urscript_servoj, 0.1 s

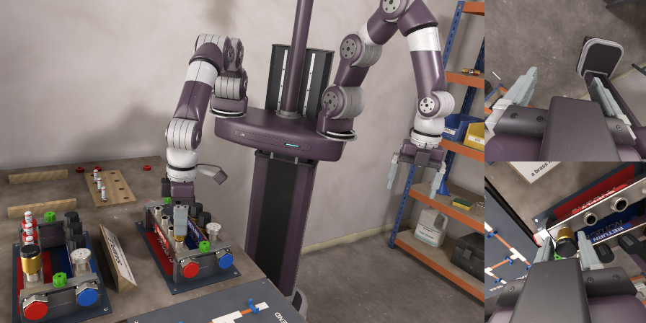R joints -11 49 24 58 0 49 70, 559 -88 130, 0 0 -100, -85 -53 0, 43. L joints 52 9 19 124 0 29 -52, 242 417 226, 0 0 -100, 0 -100 0, 94. Torso joints 767. Base. Camera 1235 276 600, -88 -29 -36, -35 93 10
servoj([-0.1992, 0.8565, 0.4183, 1.0197, -0.0031, 0.8487, 1.2132]) # right
rq_move(138) # right
servoj([0.9027, 0.1622, 0.3234, 2.1574, 0.0049, 0.4993, -0.9072]) # left
rq_move(0) # left
set_torso([0.767])
set_base([0.000, 0.000, 0.0000])

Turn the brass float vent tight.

servoj([-0.1975, 0.8575, 0.4180, 1.0218, 0.0049, 0.8480, 0.7089]) # right
set_base([0.000, 0.000, 0.0001])
